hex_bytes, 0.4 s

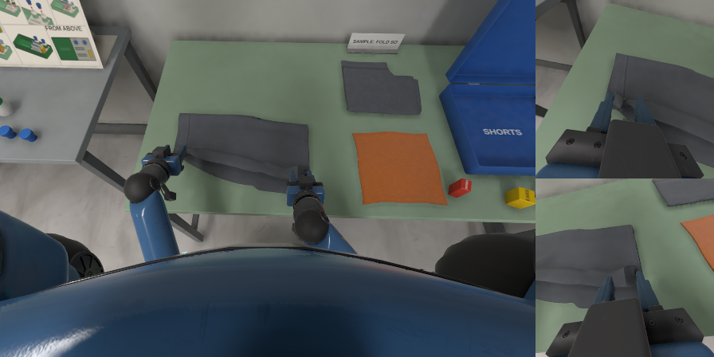R 98 653 301, 1 59 81, 100 0 -2, 40. L -290 653 391, 2 59 81, 100 0 -2, 40. Base. Head 0 66. Camera 739, 0 91 41, 100 0 0

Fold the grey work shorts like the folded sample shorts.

8BE7FE6978026117F89308BE80069B80C5F77F1939800800800800800
